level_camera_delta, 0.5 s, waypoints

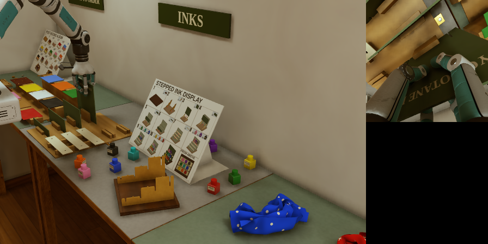R -459 605 1820, 0 100 0, 79 0 62, 1, tips 0 -8 147, 23 -9 148, 6 7 146, -6 7 146, -23 -9 148. Base. Camera 1617, 0 38 92, 100 0 0

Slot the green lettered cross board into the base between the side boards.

R500451501500500500499t500501499i502503501m495495497r509491492l498503501 B500500500
